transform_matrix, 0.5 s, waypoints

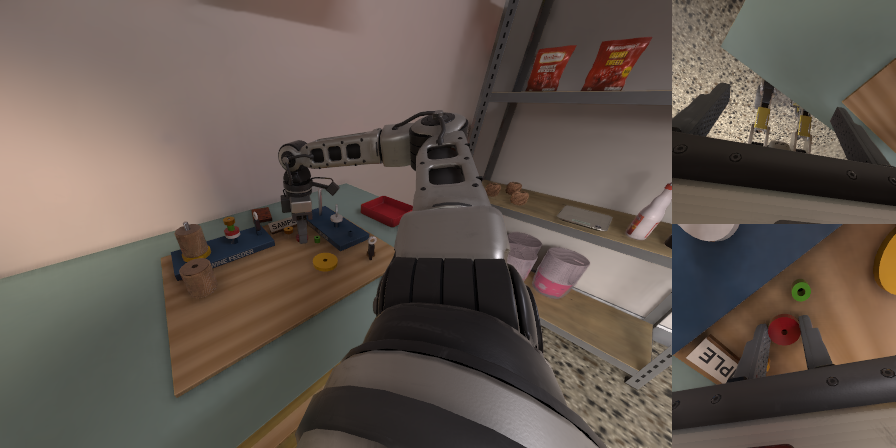R 380 -505 22, 0 0 -100, -63 78 0, 32. L 429 91 287, 0 0 -100, 0 -100 0, 110. Base. Head -65 30. Camera 79 -82 347, 37 -78 -50, -90 -43 0
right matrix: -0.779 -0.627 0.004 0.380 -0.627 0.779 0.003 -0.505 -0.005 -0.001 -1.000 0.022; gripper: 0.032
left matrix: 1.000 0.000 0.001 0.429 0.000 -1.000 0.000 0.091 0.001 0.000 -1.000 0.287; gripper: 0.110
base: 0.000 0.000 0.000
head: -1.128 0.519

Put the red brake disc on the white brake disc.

right matrix: -0.728 -0.686 0.003 0.376 -0.686 0.728 0.003 -0.510 -0.004 0.000 -1.000 0.057; gripper: 0.021
